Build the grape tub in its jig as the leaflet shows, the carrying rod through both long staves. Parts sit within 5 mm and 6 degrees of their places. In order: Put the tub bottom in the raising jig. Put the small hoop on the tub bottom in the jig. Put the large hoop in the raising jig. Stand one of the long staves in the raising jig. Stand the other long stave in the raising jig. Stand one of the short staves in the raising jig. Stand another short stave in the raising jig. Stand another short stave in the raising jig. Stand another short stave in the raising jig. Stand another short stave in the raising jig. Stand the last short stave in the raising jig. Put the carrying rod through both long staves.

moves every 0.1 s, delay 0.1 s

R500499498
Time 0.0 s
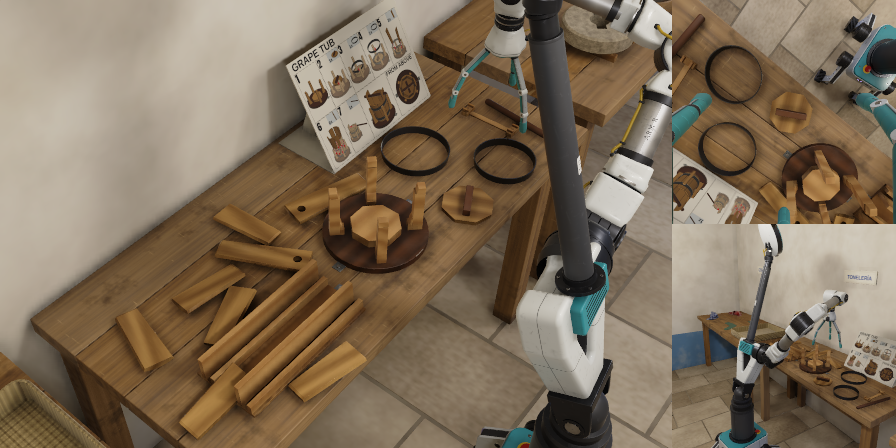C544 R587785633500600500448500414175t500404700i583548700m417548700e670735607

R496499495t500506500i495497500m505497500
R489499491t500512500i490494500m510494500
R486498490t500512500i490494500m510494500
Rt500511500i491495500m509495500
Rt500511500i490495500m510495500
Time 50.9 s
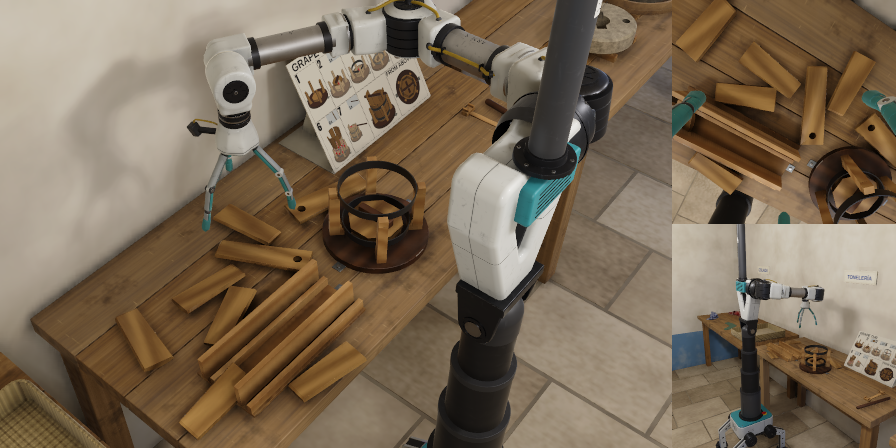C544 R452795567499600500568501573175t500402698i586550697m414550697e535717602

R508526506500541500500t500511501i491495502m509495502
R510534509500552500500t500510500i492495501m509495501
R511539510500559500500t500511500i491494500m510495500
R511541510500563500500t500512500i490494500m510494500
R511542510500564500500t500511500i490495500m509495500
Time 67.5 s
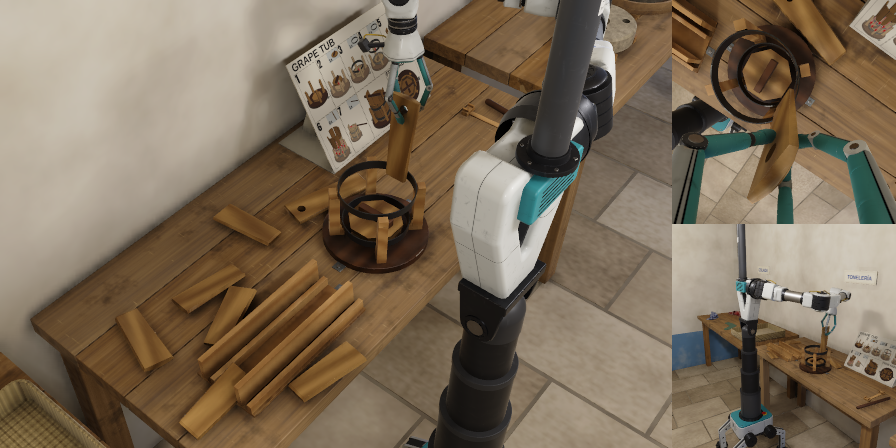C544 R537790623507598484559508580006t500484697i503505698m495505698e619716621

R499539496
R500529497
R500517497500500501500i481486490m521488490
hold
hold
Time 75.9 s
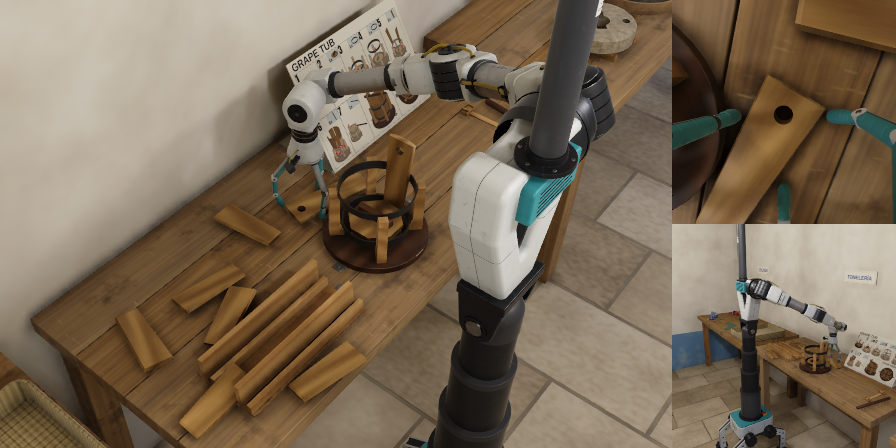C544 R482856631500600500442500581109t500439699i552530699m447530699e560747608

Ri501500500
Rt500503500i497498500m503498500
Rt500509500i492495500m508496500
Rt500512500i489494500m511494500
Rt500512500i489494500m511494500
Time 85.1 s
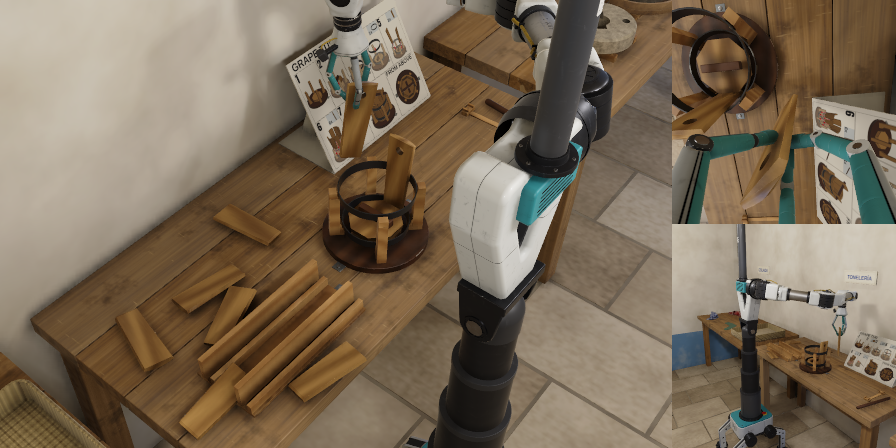C544 R509789645508600499490502600007t500487699i505507697m496507697e590715624

R499456487498562498500
R500459484498562498500
R500464480498563499500i486486492m514483491
R500472474498563499500
R500481468498563500500
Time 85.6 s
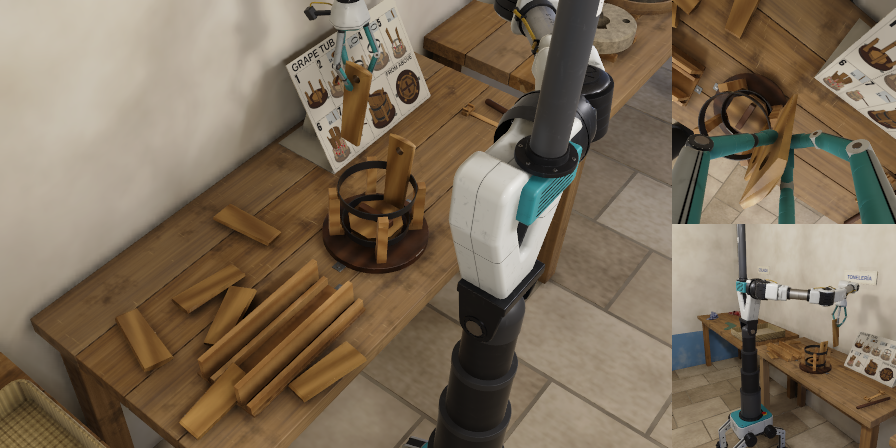C544 R509774638505599490570504571007t500486699i505506697m496506697e592712624

R500489461498563501500e524502500
R500495456498564501500e525501500
R500496453498564501500
R499498452497564502500
R499498452498564502500i487486493m513482492
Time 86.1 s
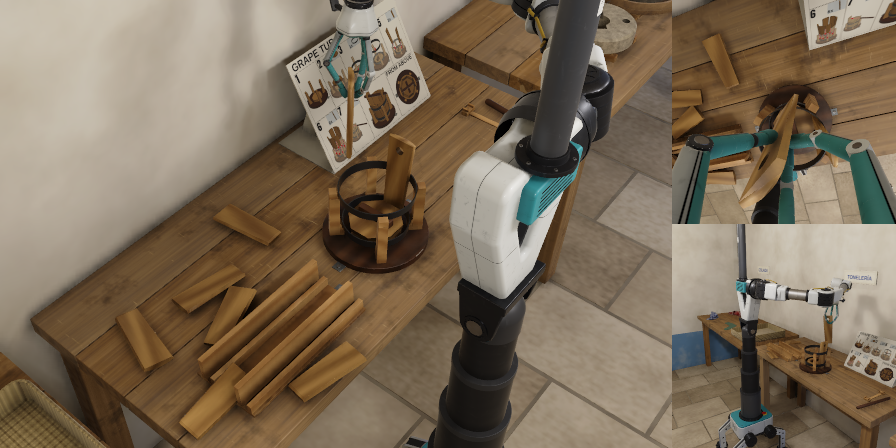C544 R508771620491599489598507481006t500486699i505506697m496506697e601712624

R499498451498564502500
R499498451498564502500
R498499450499564502500
R498499450500564502500
R497499450501564502500
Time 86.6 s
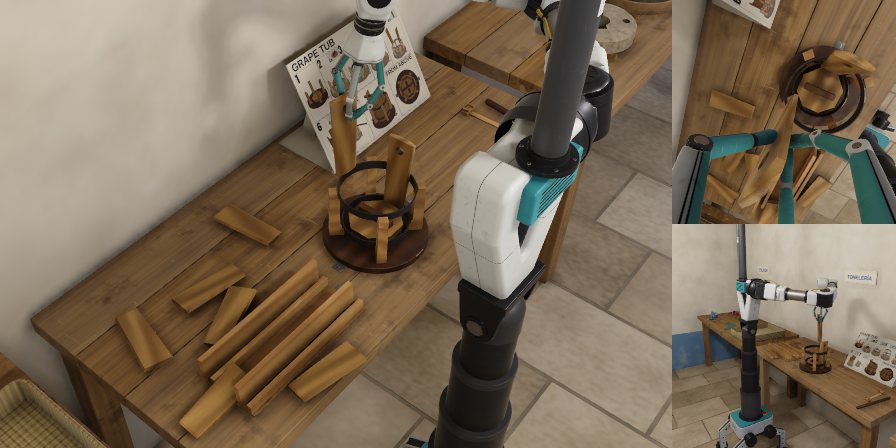C544 R507771602483599501546509412006t500486699i505506697m496506697e603713624

R497498450501564502500e474497502
R496498451501563503500t500521492i488485493m512481492e462497500
R496498454501560502500e456497499
R496499458501555502500
R497499467501544501500
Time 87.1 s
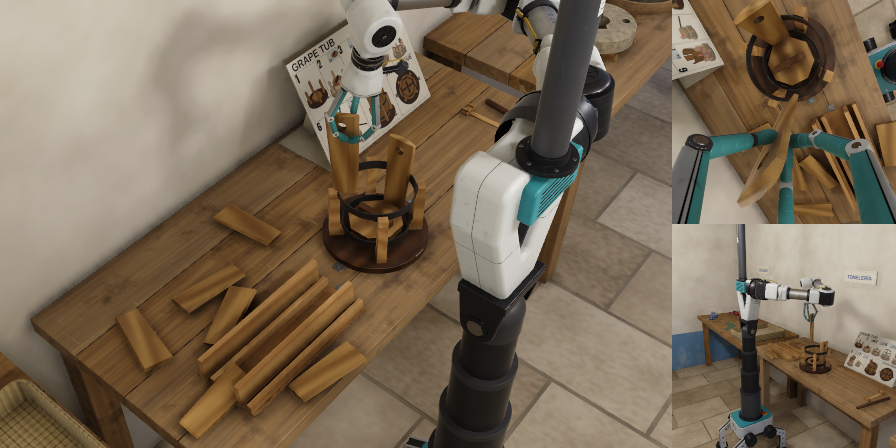C544 R505771586487598515472511405006t500485699i505505697m495505697e587712624

R499499475501532501500
R500498486
R501498493500509500500i489486494
hold
hold
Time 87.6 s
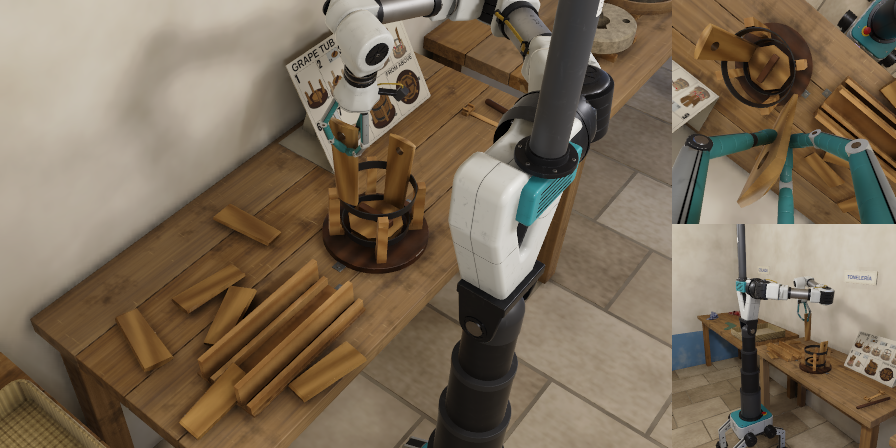C544 R505771580491598519446511416006t500485699i505505697m495505697e578712623

hold
Ri490486493m511481492
R501501499501500500500
R503504501502501500500
R507509504503502499500
R510515507504503499500
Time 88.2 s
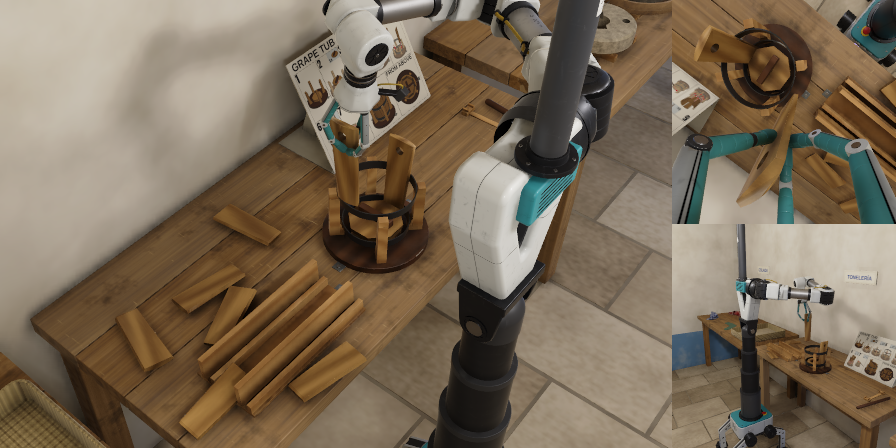C544 R506772581491598520446512417006t500485699i504505697m495505697e579713623

R511521508t500523491i491486494m510481492
R509526507
R507532505
R505538503501500499500
R503543502
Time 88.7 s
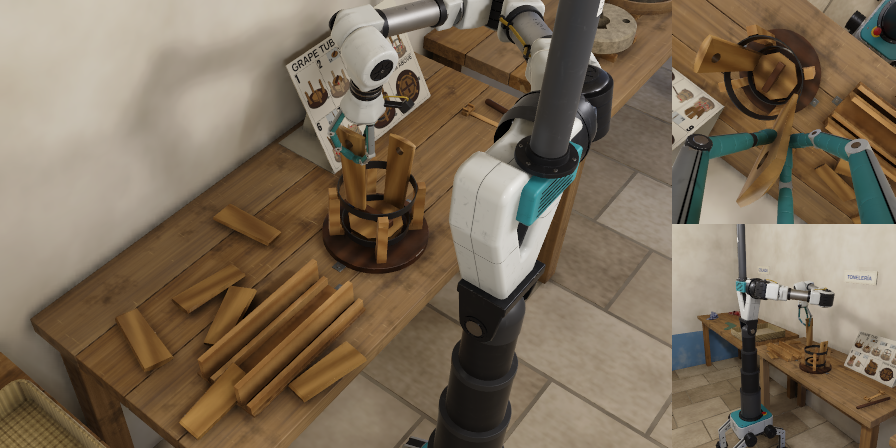C544 R510784585493597523444515419006t500485699i504505697m495505697e583718623

R502545501e507517498
R501542500501500500500
R502534500i492486495
R501523499
hold
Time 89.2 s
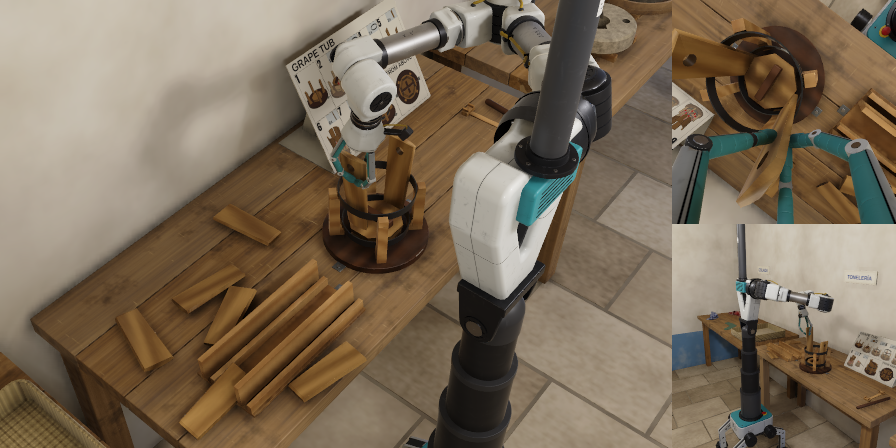C544 R510800585494597524444516419006t500485699i505505697m495505697e585725622

Rm509481493
hold
hold
R501499498
R501501499
R501503499i493485495
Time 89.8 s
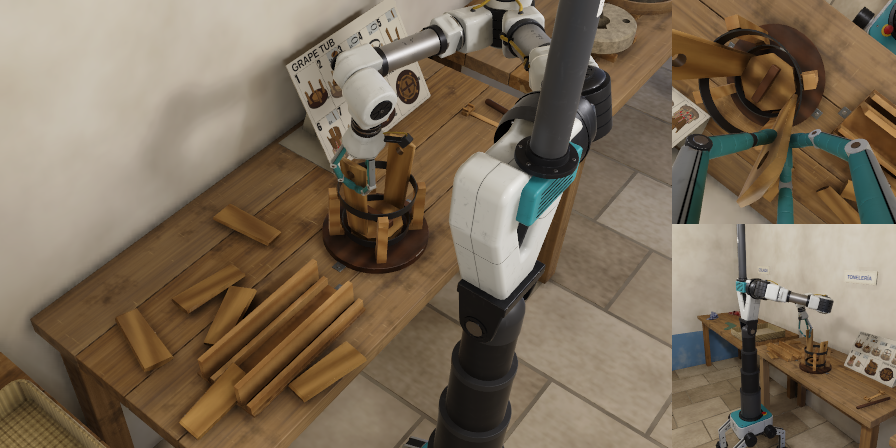C544 R510802586493597524444516419006t500485699i505505697m495505697e585725622

R502505499
R502505499500499500500
R501505499
R501505499
R501503499499500501500
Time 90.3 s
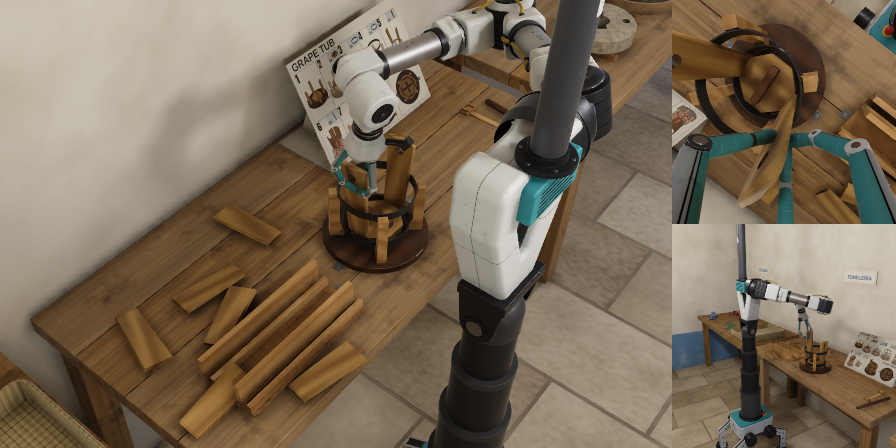C544 R511804586493597524445516418006t500485699i505505697m495505697e586726622

R502501500498500502500
R502499501497500503500
R502499501497500503500
R502500500
R500502499
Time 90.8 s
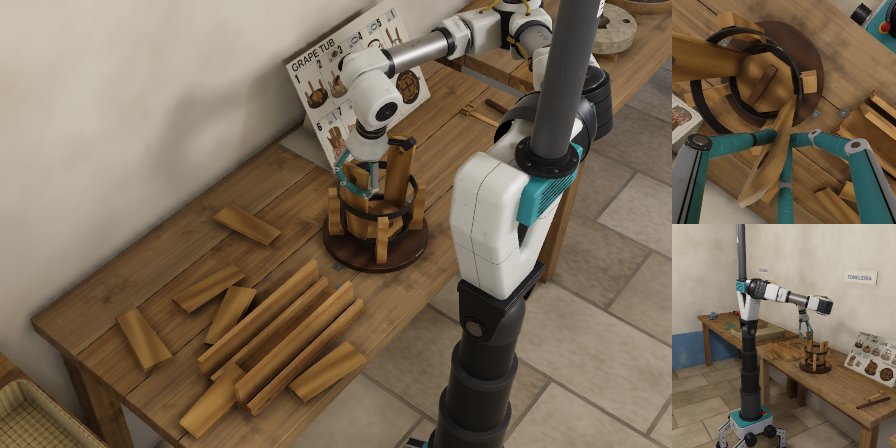C544 R511805586490597520444511418006t500485699i505505697m495505697e590726622

R499503497501500499500
R499505497502500498500i494485495m508482494
R499506496503500498500
R499506497503500498500
R499506497
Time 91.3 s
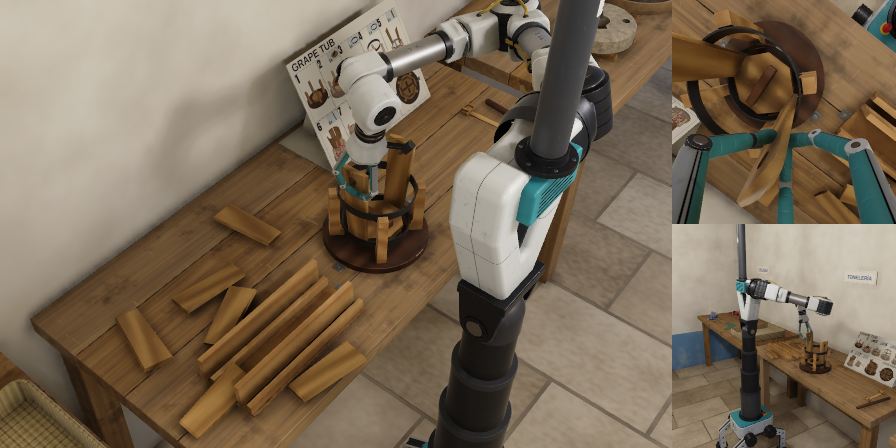C544 R511808586492597523444515418006t500485699i505505697m495505697e588728622

R499506498
R500506498
R500506499
R501506499
R501506499
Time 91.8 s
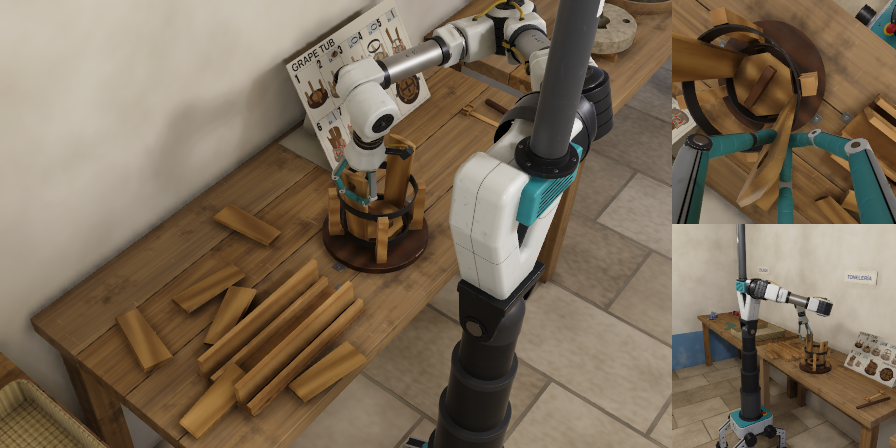C544 R511811586493597523445515418006t500485699i505505697m495505697e587729621

R501507498
R500506498
R500506498
R500505499
hold
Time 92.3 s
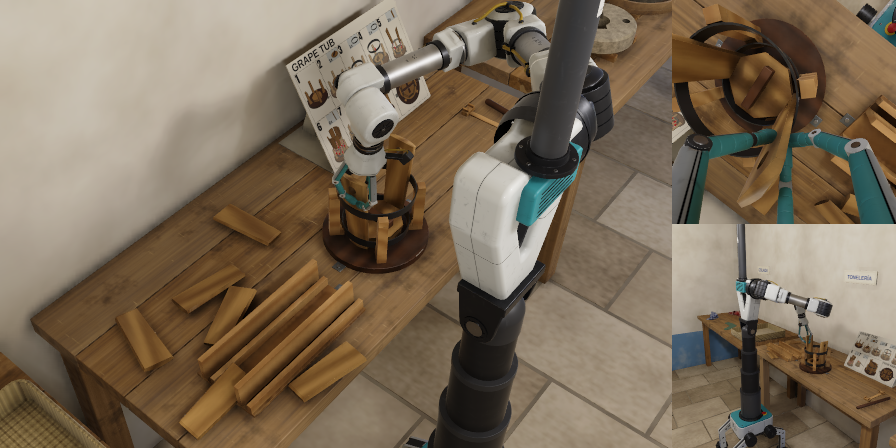C544 R511814586493597523445515418006t500485699i505504697m495505697e587731621

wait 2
R500501499t500513496i496492498m505491497
Rt500501500i500499500m500499500
Rt500499500i501500500m499500500
Rt500499500i502501500m499501500
Rt500499500i502501500m498501500
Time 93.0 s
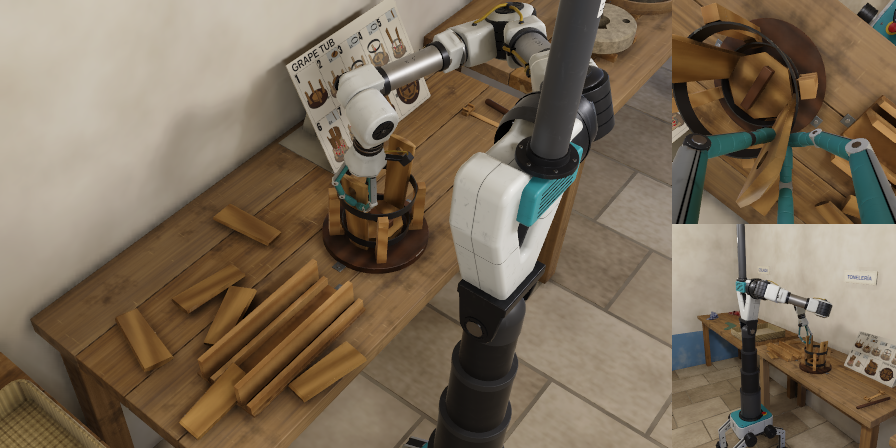C544 R511814586493597523445515418011t500482700i507506698m494506698e587731621

Rt500498500i502501500m497501500
Rt500492500i510505501m488505501
Ri511505501
Rt500497500i509504501m491504501
Rt500502500m496501501
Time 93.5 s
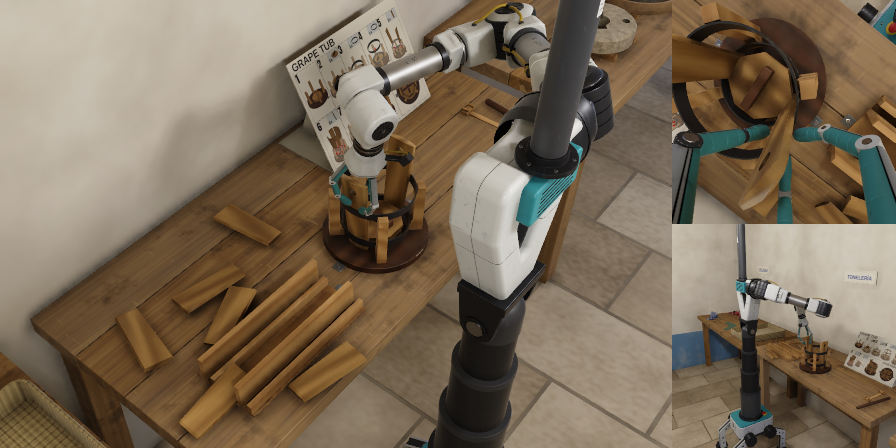C544 R511814586493597523445515418033t500475700i518511699m481512699e587731621

R500496498i502501501
R501491497t500501500
R501481496i501500500e502489503
R501468495e501484504
R500459490500499500500t500495500i504502500m496502500e498482504
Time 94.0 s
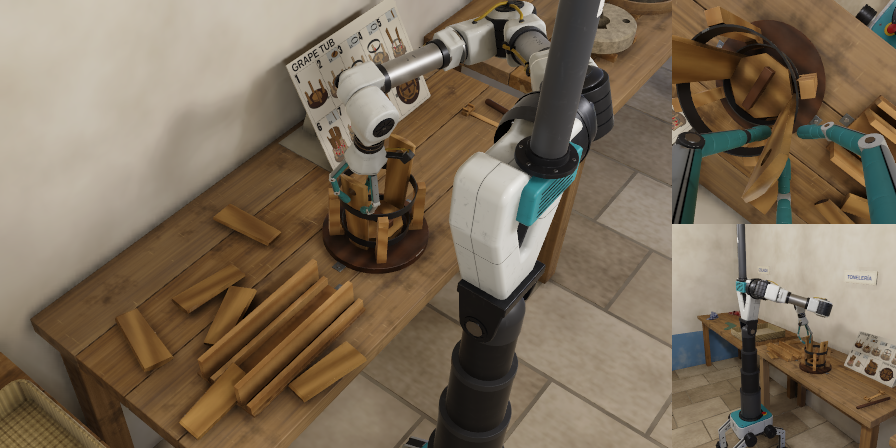C544 R511810585493597523445515418033t500477700i520512699m480512699e587729621

R500457480499495499500t500490500i509505500m491505500e493483503
R498462466498490499500t500486500i513507500m487507500e485487501
R496473450497483498500t500484500i514508500m486508500e473494497
R493484435496477497500t500484500i515508500m485509500e461502493
R491492425496473497500t500484500i515509500m485509500e451507488
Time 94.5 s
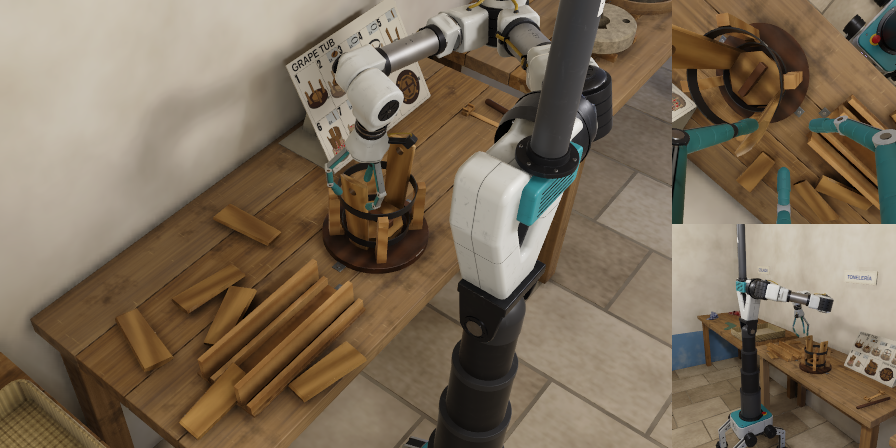C544 R510796571491598519459514410076t500455700i538522700m462522700e578725621

R490501422495471497500t500487500i512507500m488507500e448511483
R491510425495470496500e450513481
R492523430495470496500
R493537437495470496500
R493550442496470495500
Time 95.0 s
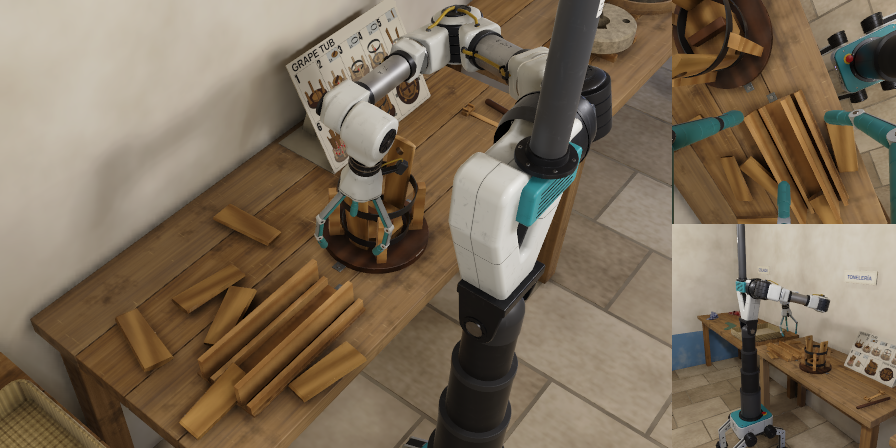C544 R506804539491599508504508400103t500442700i550529700m450529700e556731612

R493559445496470495500
R493563446496469495500
R493565446497469495500e472534466
R493564447497470495500e471531463
R493561449498471495500
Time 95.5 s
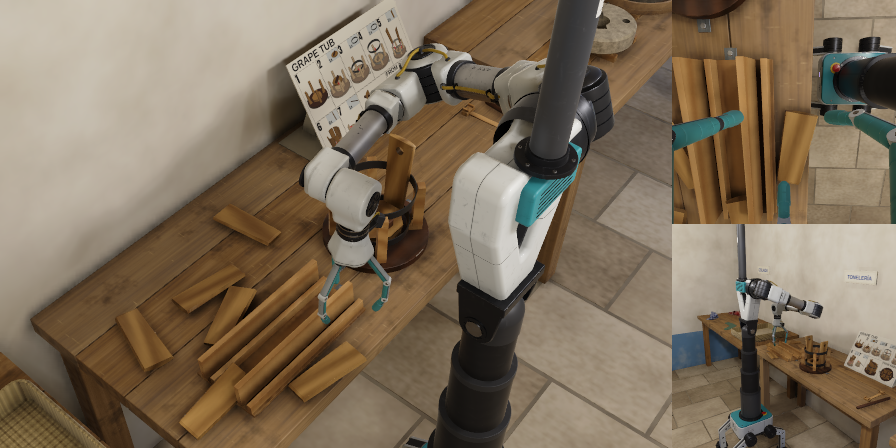C544 R503830517497600501545502411103t500442700i550529700m450529700e543745598

R494552455498475496500
R495540466499481497500
R497526477499487498500
hold
hold
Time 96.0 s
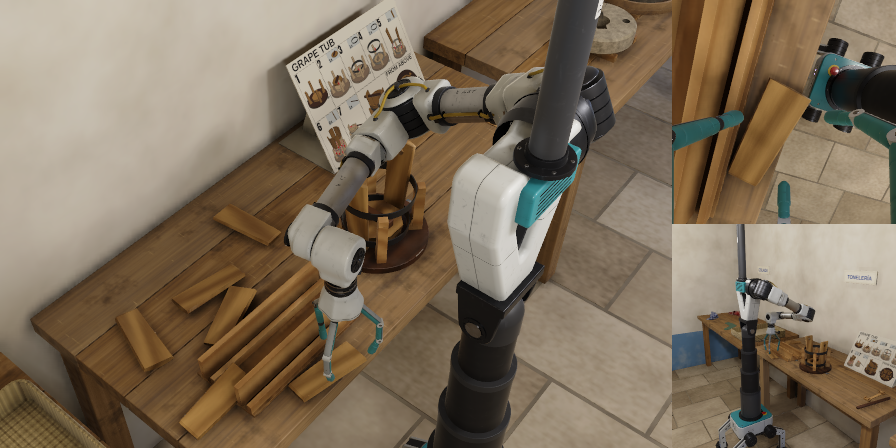C544 R502844506502600499564498423103t500442700i550529700m450529700e535753586

hold
hold
R500505499
R500512499
R500520499
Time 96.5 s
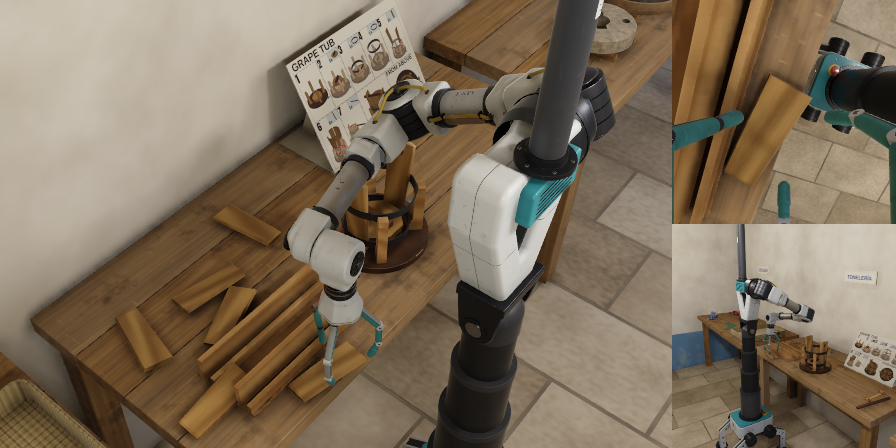C544 R502845506502600499564498424103t500442700i550529700m450529700e535754586

R501525499500499501500
R500526498
R500523499
R500517499500500500500
R500511499
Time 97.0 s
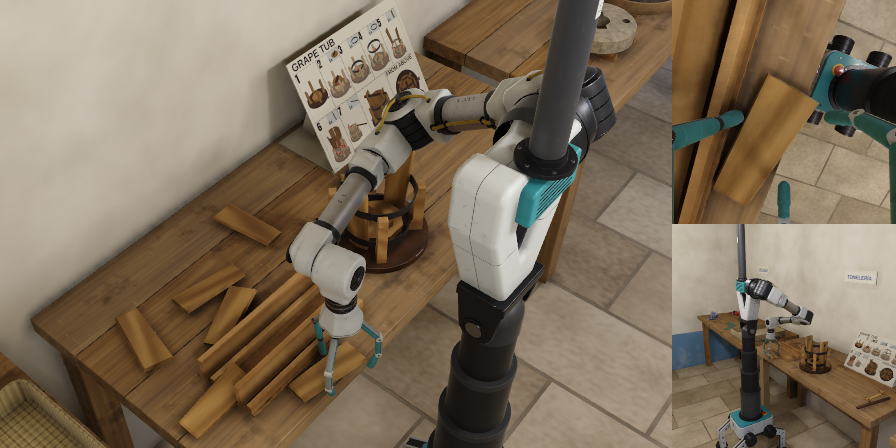C544 R502855506501600499565498424103t500442700i550529700m450529700e537758584

hold
hold
hold
Rt500502500i498499500m502499500
Rt500508500i493496500m507496500
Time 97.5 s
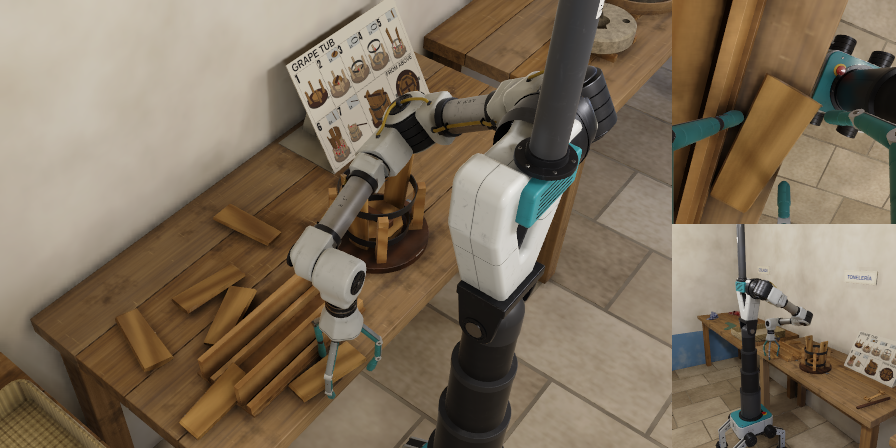C544 R502856506501600499565499424102t500442700i550529700m450529700e537759584

Rt500512500i490494500m510494500
Rt500512500i490494500m510494500
Rt500512500i490494500m510494500
Rt500499500i490494500m510494500
Ri490493500m510494500
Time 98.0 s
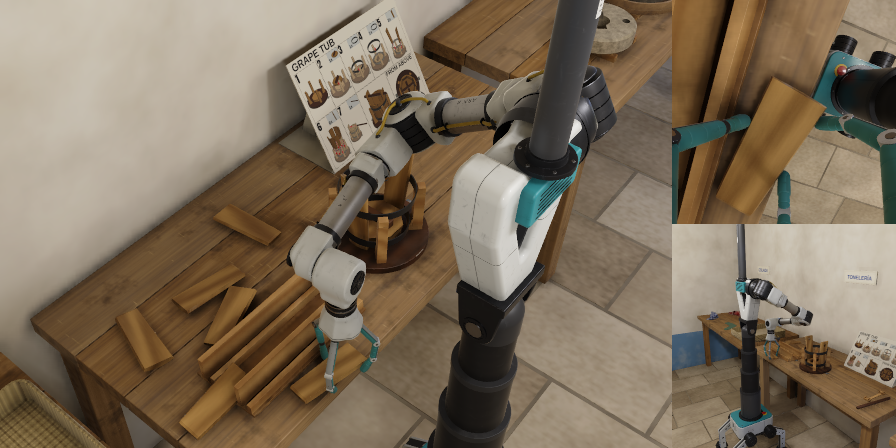C544 R502856506501600499565499424072t500450699i534521700m467520700e537759584

Rt500504500i497497499m503498499
Rt500512499i492494497m508495497
Rt500519498i485491496m515491496
Rt500520498i484490496m516490496
Rt500520497i484490496m516490496
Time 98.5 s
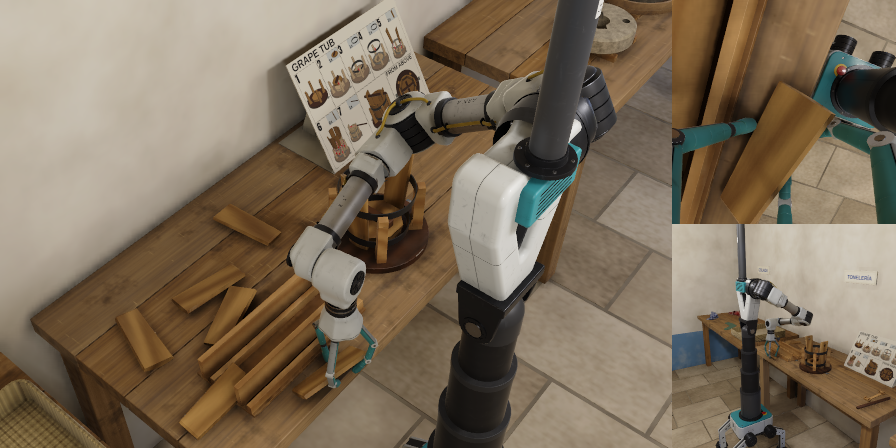C544 R502857506501600499565499424038t500465698i518511696m483511696e537759584

R500499499t500517498i487491497m514491497
R499499501t500510499i493495500m507495500
R498499501t500504501i499499502m501499502
R498499501i502501503m498501503
R498499501t500500502i503501503m497501503
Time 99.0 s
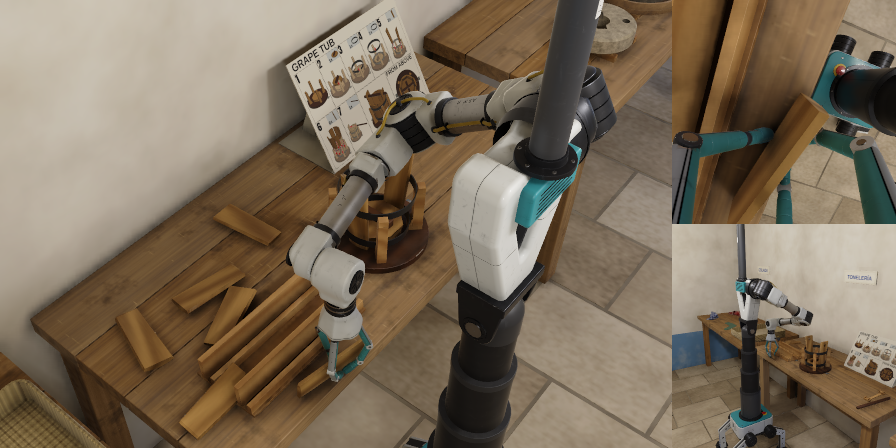C544 R501857506501600499565498424012t500481697i508505696m493505696e538759584

R498499502t500492501i514508502m485508502
R497500502t500497502i510506503m489506503
R497500502t500492502i511507502m488507502
Rt500490502i509505501m491505501
Rt500488501i509505500m491505500
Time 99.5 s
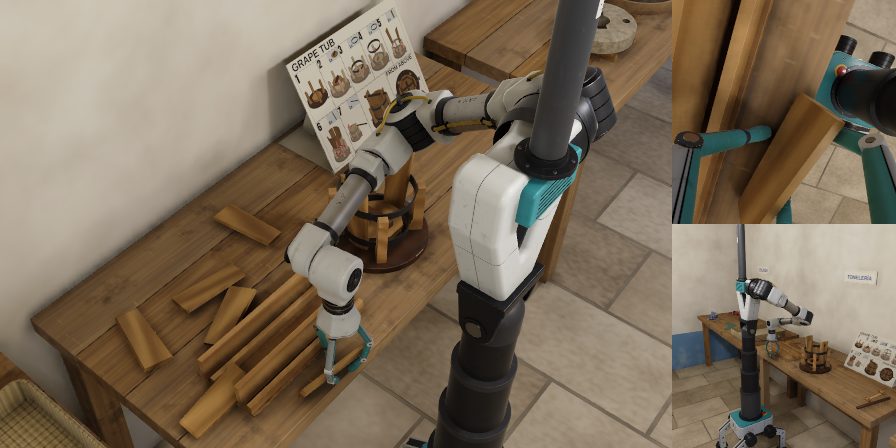C544 R500856507501600499565498424045t500472699i525515700m475515700e538759585

Rt500489501
R500499499i501500500m499500500
Ri499499500
hold
Rt500499500
hold
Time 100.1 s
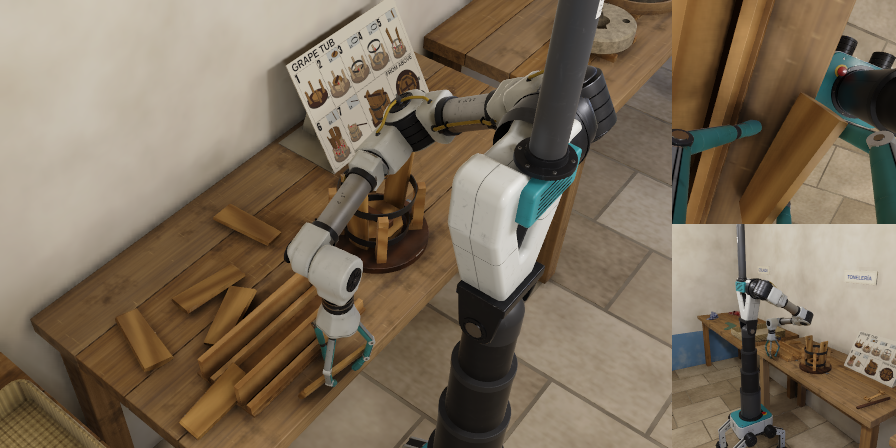C544 R500856507501600499565498424054t500464700i527516700m472516700e538758585

Rt500495500i505503500m495503500
Rt500489499i509505500m491505500
Rt500489499
Rt500496500
R500500499t500503500
R499500500
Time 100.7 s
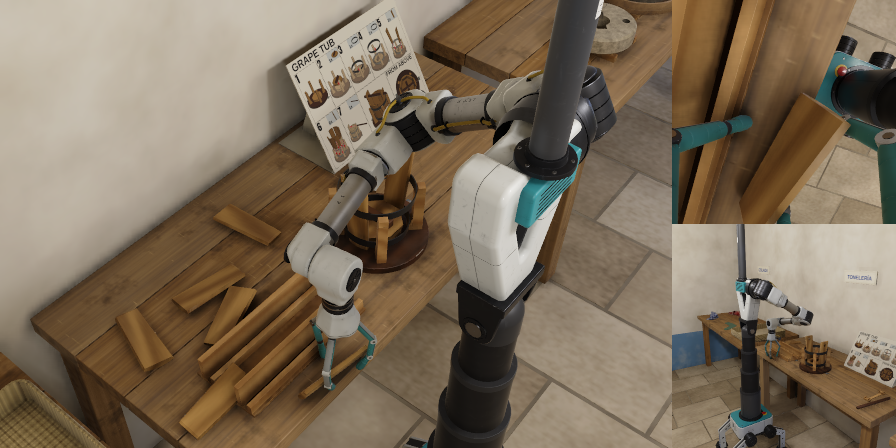C544 R500856507501600499565498424073t500455699i536521699m464521699e538759585

R498501501t500503500
R498501502
R497501503
R497502503
R497502503
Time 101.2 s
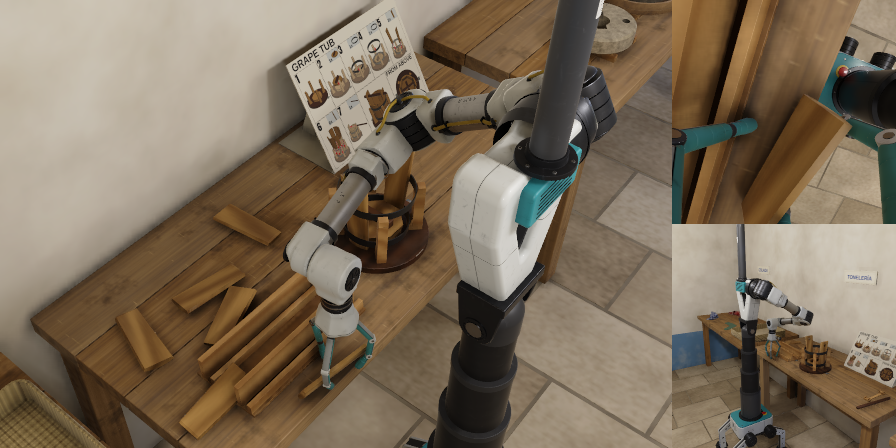C544 R499856508501600499565498424069t500461699i536521699m464521699e538758585

Rt500497501
hold
R499502501t500499501i499499500m501499500
Rt500504501i500499500m506496500
Ri500499500m509494500
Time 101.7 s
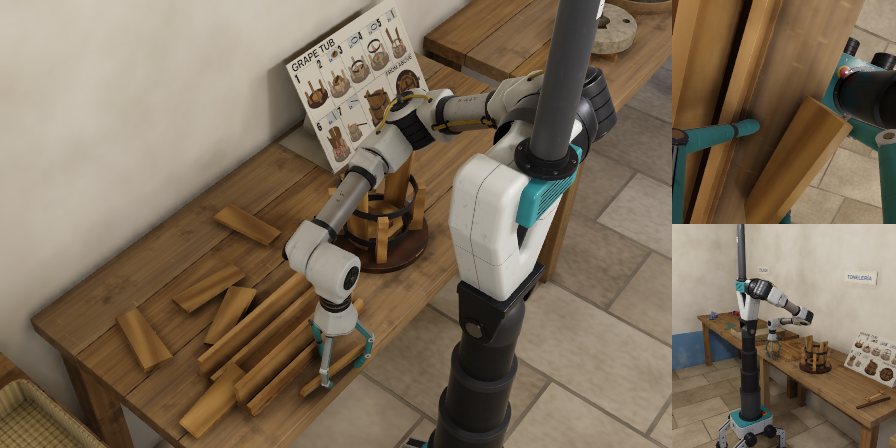C544 R499856509501600499565499424065t500463699i536521700m467519700e538758585

Rt500505500m504497500
Rt500504500m504498500
Rt500506499i492495499m506496499
Rt500512497i484491497m514492496
Rt500518496i477487495m521488494
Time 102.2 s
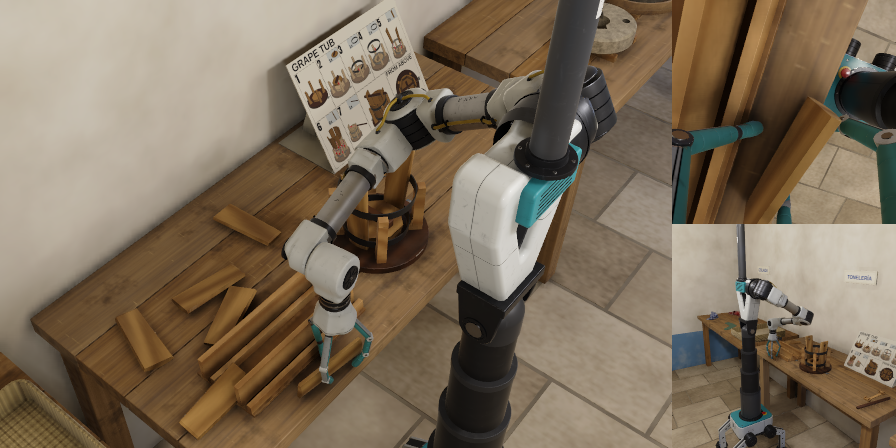C544 R499857509501600499565499424046t500471698i528516698m477513698e538758585

Rt500516497i482490496m518489495
Rt500506499i492496498m507496498
Rt500492502i507504502m491505503
Rt500484504i516509505m481510505
Rt500484503i516509504m481510504
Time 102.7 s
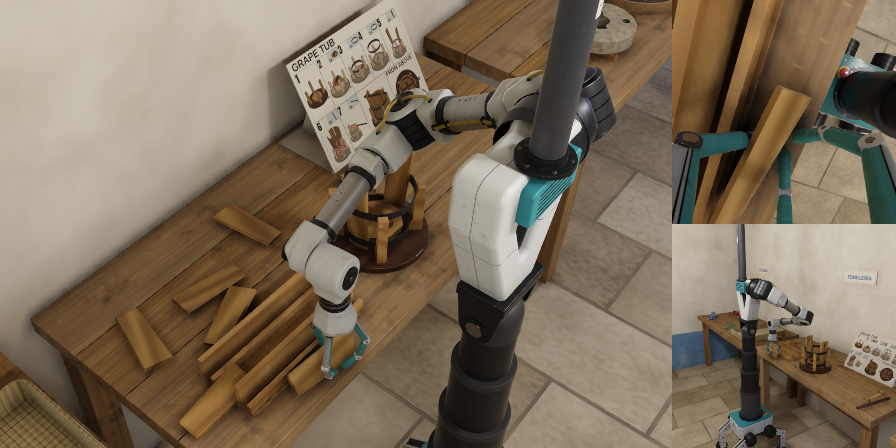C544 R499857509501600499565498424039t500475698i523513698m478513698e538758585

Rt500485503m489506502
Rt500488502i506503501m495503501
Rt500490502i504502501m497502501
Rt500491502i501501501
Rt500501501i497498500m503498500
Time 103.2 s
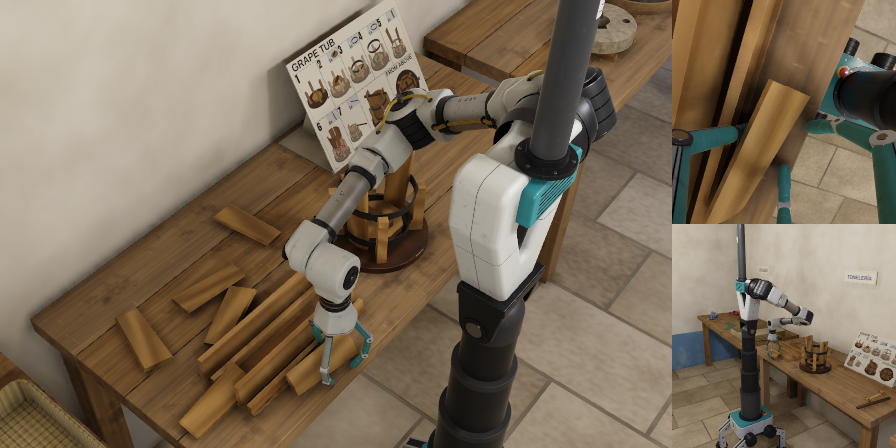C544 R499856509501600499565498424057t500466699i531518700m470518700e538758585

Rt500509500i491495500m509495500
Rt500512500i489494500m511494500
Rt500508500i495497500m505497500
Rt500508498i491495497m509495497
Rt500513496i483490494m517490494
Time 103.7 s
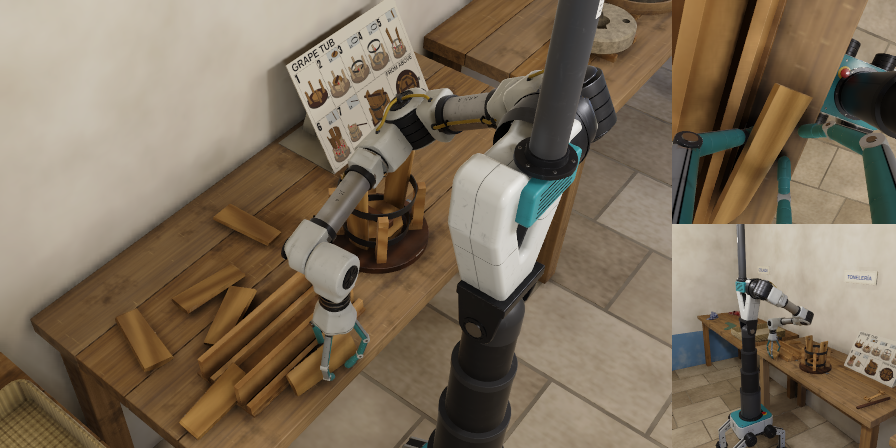C544 R499856509501600499565499424027t500478698i517510698m484509698e538758585

Rt500517495i479488493m520488493
Rt500513497m515491495
Ri494495499m506494499
Rt500506500i500497501m500497501
Rt500503501i504499502m496498502
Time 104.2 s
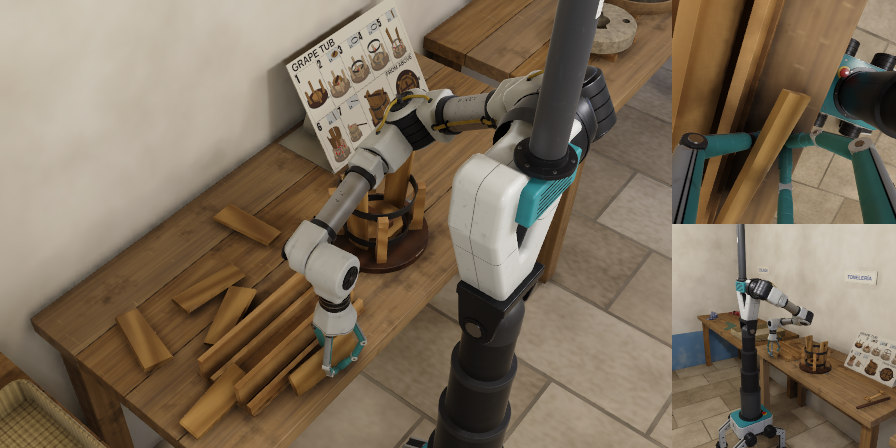C544 R499857509501600499565498424007t500485697i506505696m494505696e538758585

Rt500501501i506500502m494499502
Rt500500501m495499501
R500499499t500500499i501499500m499499500
R501496499i496499499m503499499
R501490500t500499500i497500499m502500499
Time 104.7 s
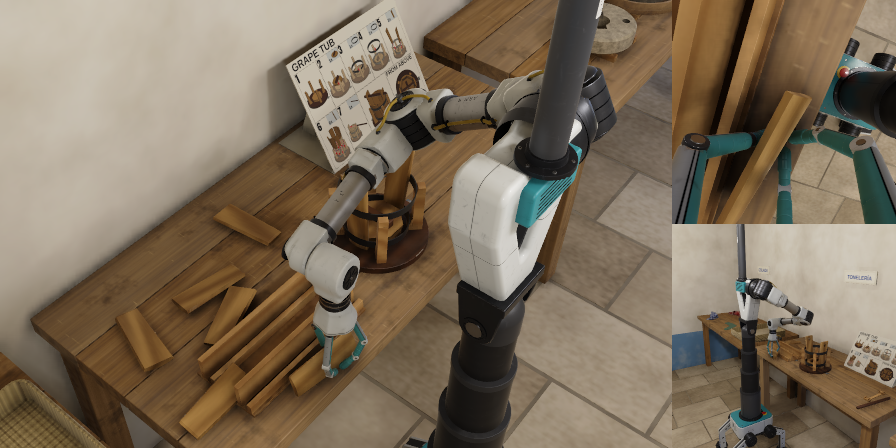C544 R499856509501600499565498424012t500483698i509506697m491506697e538758585

R502483500t500499500i499501499m501501499
R502481501t500498500i501501499m499501499
R502484500t500497500i503501500m497502500
R503489501t500491501i512505502m488505502
R505494503t500490501i513506502m488505502
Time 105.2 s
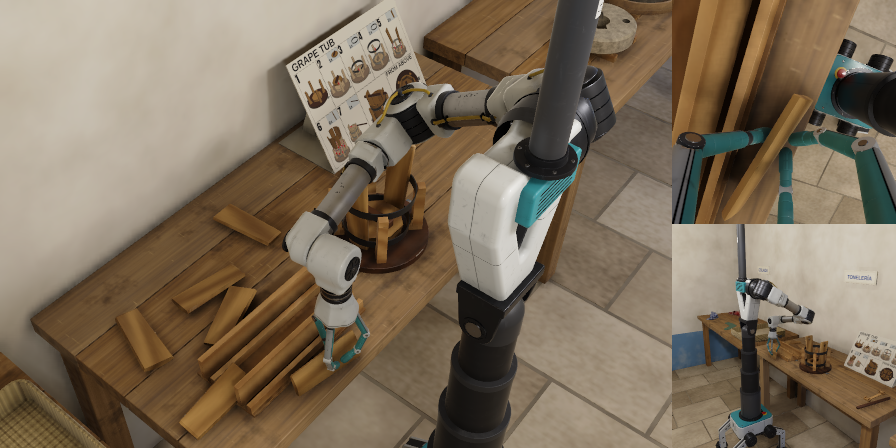C544 R500851510501600499565498424022t500478698i512508697m488509697e538756587

R508497506t500494501i510505502m490504502
R512498510i504502501
R513499510
R512499509
R508500505i501500500
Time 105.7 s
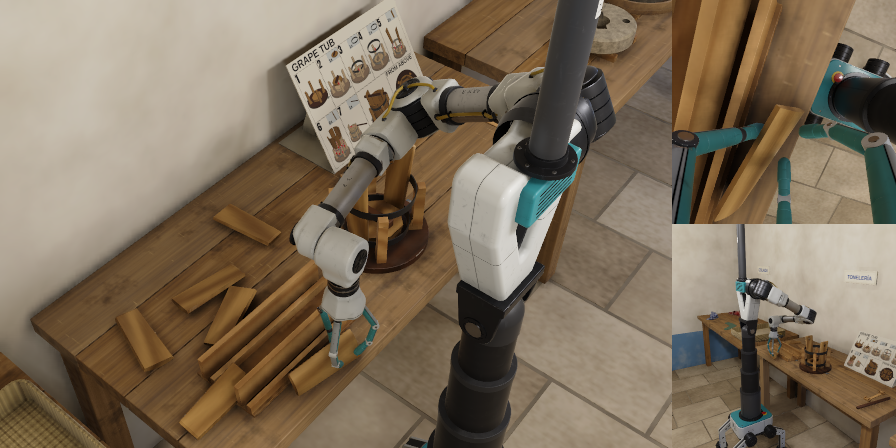C544 R504850514501600499565498424040t500471699i522513699m478513699e542755591

Rm499500500
R502499500
hold
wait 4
R500500499
hold
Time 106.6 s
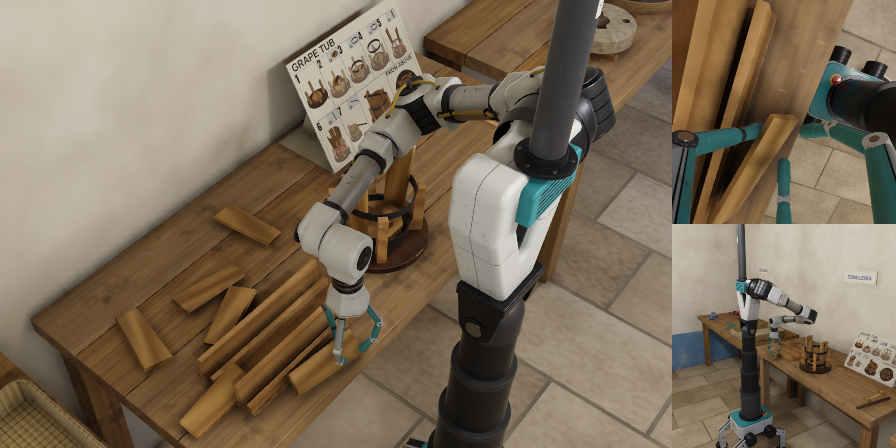C544 R505850514501600499565498424041t500471699i523513699m477513699e542755592

hold
hold
R504502497t500504500i498499500m502499500
R507504495501501501500t500505500
R510505493501502501500t500501500
R511505493501502501500t500505498i492495498m508496498
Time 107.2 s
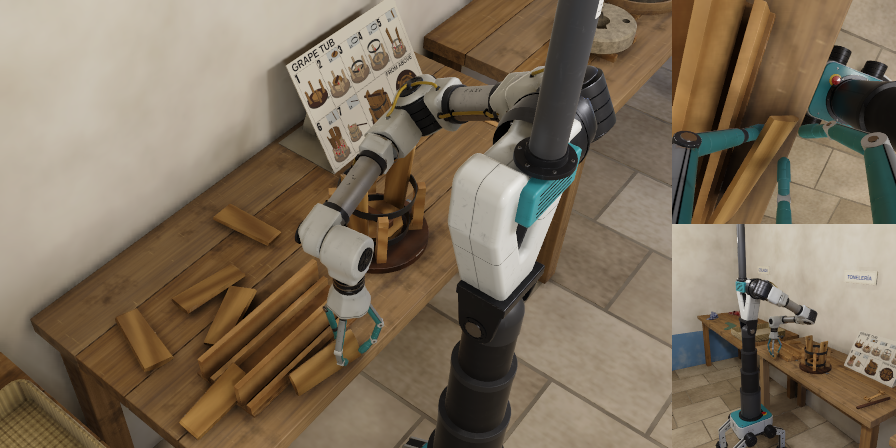C544 R506851514501600499565499424036t500475699i521512699m479512699e543756592

R508504494501502501500t500511497i486492496m514492496
Rt500513496i484491495m516491495
Rt500496502i507504503m493504503
Ri507502504m492504504
Ri503499503
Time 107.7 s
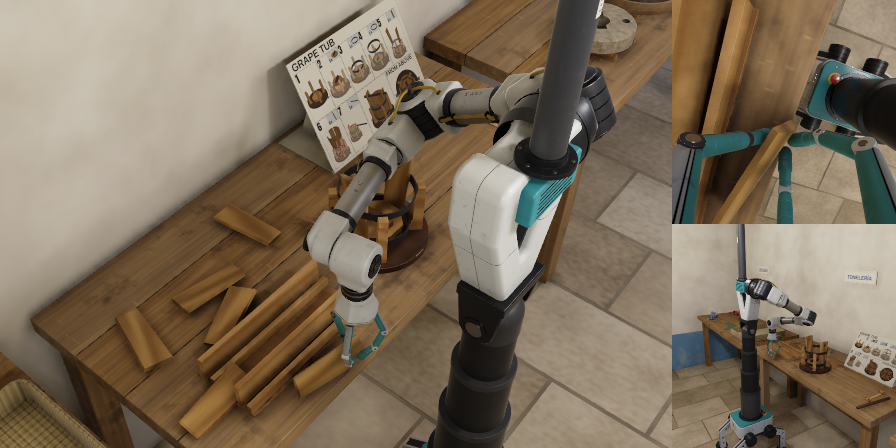C544 R509852512500600500563500422027t500478699i516510699m484510699e543757591

Ri497498500
Ri495497500
Ri496498500
Ri496497500
Rt500505499i496497498m505497498
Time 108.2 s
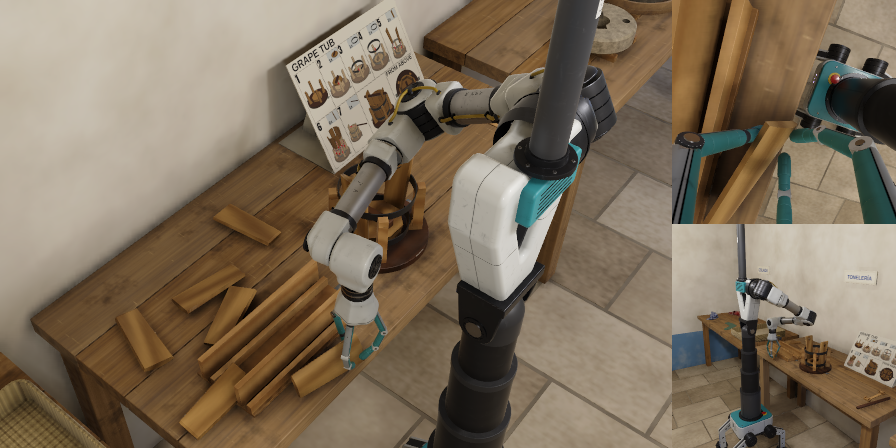C544 R509852512500600500563500422024t500476700i510507700m483510700e543757591

Rt500510497i490494495m512493496
Rt500515496i485491493m517490494
Ri487491494m513492495
Rt500512496i489490495
Rm510493496
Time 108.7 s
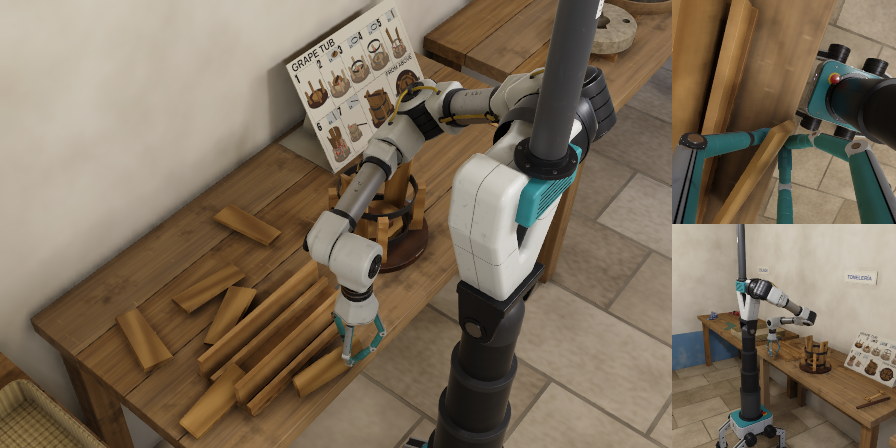C544 R509852512500600500563500422008t500482698i503505697m494505696e543757591

hold
Rt500511497i490489495
hold
hold
R500496498t500508498i493491497m506495498
